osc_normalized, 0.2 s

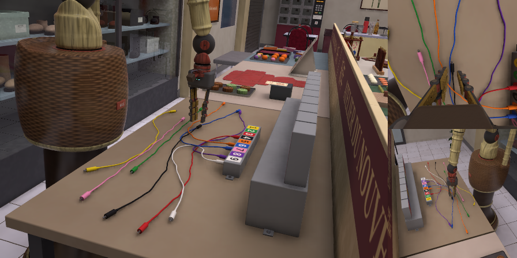R 444 171 51, 0 0 -100, 99 -15 0, 26. Base. Camera 838 -1136 486, -28 90 -34, 94 32 7

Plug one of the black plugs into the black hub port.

[-0.003, 0.000, -0.102, -0.002, 0.004, -0.035, 0.76, 0.000, 0.000, 0.000]
